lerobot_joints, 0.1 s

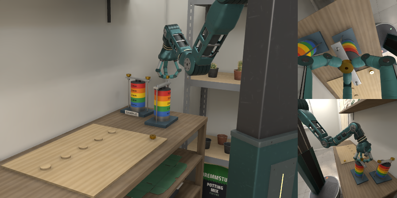R joints 8 31 93 -9 -86 -168, 580 -87 224, -1 0 -100, -93 37 1, 23, tips 0 -22 135, 16 9 136, -17 10 135. Torso joints 839. Base. Camera -692 769 509, 83 -49 -25, -50 -86 2
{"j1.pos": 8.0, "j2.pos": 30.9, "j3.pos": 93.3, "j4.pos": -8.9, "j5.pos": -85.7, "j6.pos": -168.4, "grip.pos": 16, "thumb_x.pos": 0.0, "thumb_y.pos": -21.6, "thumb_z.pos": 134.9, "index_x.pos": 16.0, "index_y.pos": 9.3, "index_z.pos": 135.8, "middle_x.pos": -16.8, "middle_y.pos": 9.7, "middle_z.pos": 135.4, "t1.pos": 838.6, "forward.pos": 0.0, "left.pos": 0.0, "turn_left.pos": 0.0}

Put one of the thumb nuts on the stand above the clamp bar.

{"j1.pos": 9.2, "j2.pos": 34.3, "j3.pos": 87.7, "j4.pos": -8.3, "j5.pos": -83.0, "j6.pos": -169.0, "grip.pos": 6, "thumb_x.pos": 0.0, "thumb_y.pos": -19.4, "thumb_z.pos": 133.7, "index_x.pos": 12.1, "index_y.pos": 4.3, "index_z.pos": 132.8, "middle_x.pos": -12.9, "middle_y.pos": 4.7, "middle_z.pos": 132.4, "t1.pos": 838.6, "forward.pos": -0.3, "left.pos": 0.0, "turn_left.pos": 0.0}
